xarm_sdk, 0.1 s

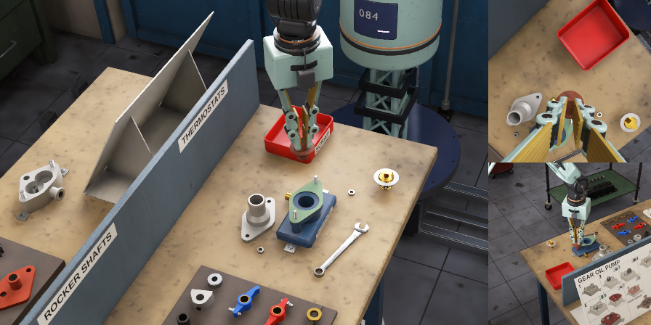R 784 67 151, 2 1 -100, -65 76 -1, 11. Camera 1946 618 1296, -63 -38 -68, -44 89 -9
arm.set_servo_cartesian([783.7, 66.8, 151.3, -179.4, 1.1, -139.7])
arm.set_gripper_position(52)

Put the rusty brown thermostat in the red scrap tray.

arm.set_servo_cartesian([729.8, 39.3, 139.9, -180.1, -0.1, -132.1])
arm.set_gripper_position(2)
